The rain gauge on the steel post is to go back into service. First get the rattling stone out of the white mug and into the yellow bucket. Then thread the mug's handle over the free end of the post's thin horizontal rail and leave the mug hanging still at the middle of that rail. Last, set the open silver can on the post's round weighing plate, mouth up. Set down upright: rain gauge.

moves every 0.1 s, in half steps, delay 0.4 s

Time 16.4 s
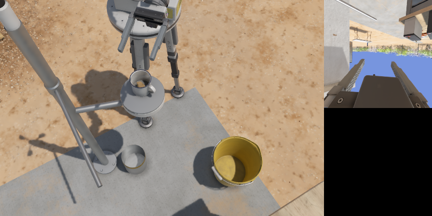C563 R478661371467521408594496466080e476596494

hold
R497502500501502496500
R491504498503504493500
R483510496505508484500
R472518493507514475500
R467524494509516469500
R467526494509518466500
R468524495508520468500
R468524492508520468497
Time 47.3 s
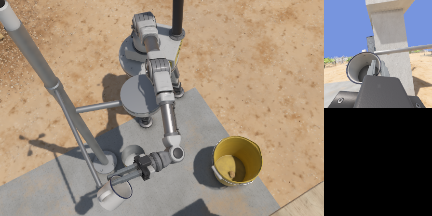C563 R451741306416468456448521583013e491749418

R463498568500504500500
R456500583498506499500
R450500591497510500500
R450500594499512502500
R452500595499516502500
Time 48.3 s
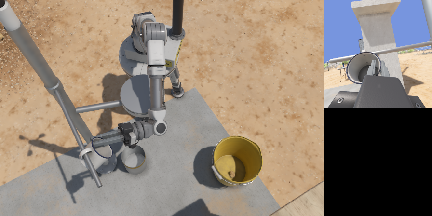C563 R432741342412467465456527586013e488717437

hold
R500502500
hold
hold
R501500498500500500529
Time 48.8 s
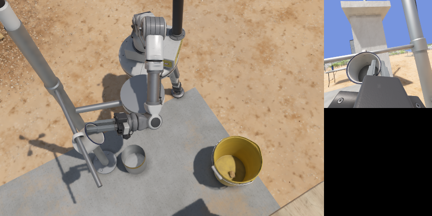C563 R426742354409467475465527590013e488714439

hold
hold
hold
R505498504
R513494506
R524486509
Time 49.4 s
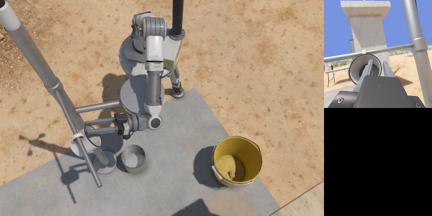C563 R426743354409467475466527590037e488714439

R533478514
R539476516
R536478513
R524486509
hold
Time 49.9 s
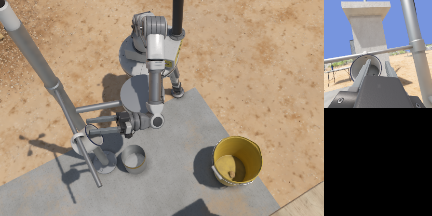C563 R428742354409467475465527590042e488713440

hold
R500500500
hold
hold
hold
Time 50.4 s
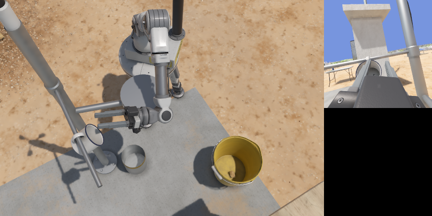C563 R437737358409467475465527590042e491710444

hold
hold
hold
hold
hold
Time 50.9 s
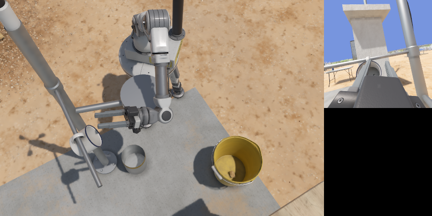C563 R437737358409467475466527590042e491710444

hold
hold
hold
hold
hold
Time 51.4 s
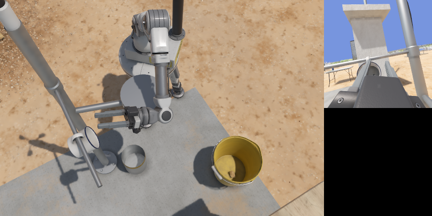C563 R437737358409467475466527590042e491710444

hold
hold
hold
hold
hold
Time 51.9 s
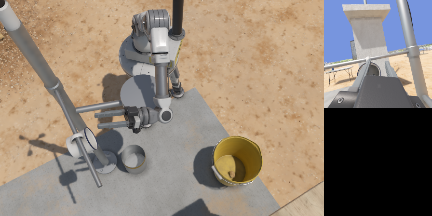C563 R437737358409467475466527590042e491710444

hold
hold
hold
hold
hold
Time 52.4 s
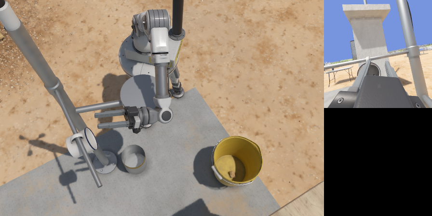C563 R437737358409467475466527590042e491710444

hold
hold
hold
hold
hold
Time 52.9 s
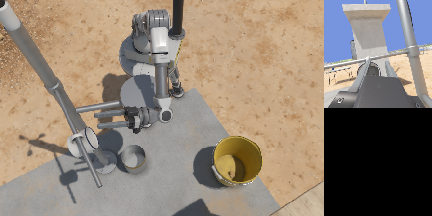C563 R437737358409467475466527590042e491710444

hold
hold
hold
hold
hold
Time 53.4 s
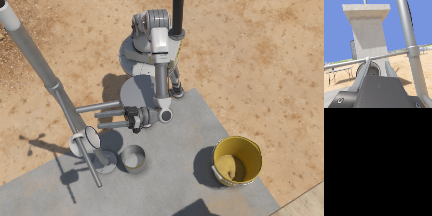C563 R437737358409467475466527590042e491710444

hold
hold
hold
hold
hold
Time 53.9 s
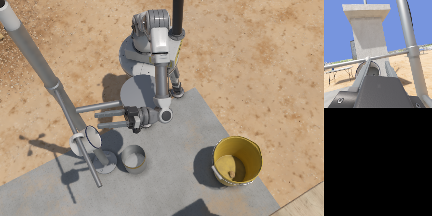C563 R437737358409467475466527590042e491710444

hold
hold
hold
hold
hold
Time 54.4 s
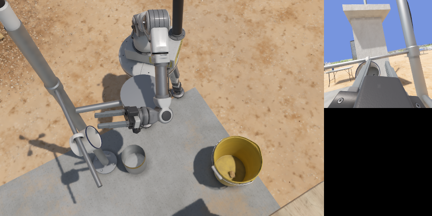C563 R437737358409467475466527590042e491710444

hold
hold
hold
hold
hold
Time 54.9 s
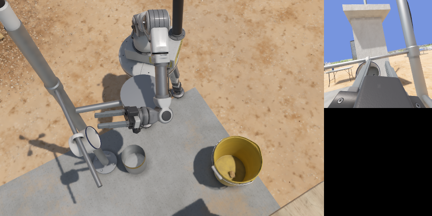C563 R437737358409467475466527590042e491710444

R500502497504494498500
R502504494507486495500
R506504489510478490500
R507506488514470488500
R506508489514466488500
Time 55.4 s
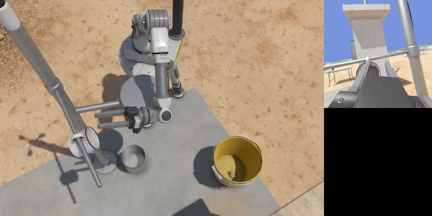C563 R437737358409467475466527590042e491710444

R505510491516466490500
R505512494518468491500
R504514498519468492503
R503516500519468492500
R499516504521466493500
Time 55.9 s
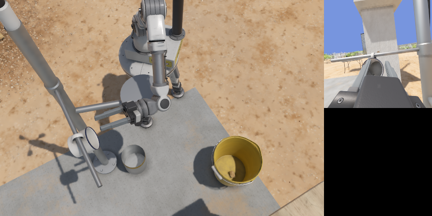C563 R438738355415477452448521583042e487702454

R498518509519466495500
R497520513521468496500
R493526518522468498500
R491526524521468499500
R488530531521468499500
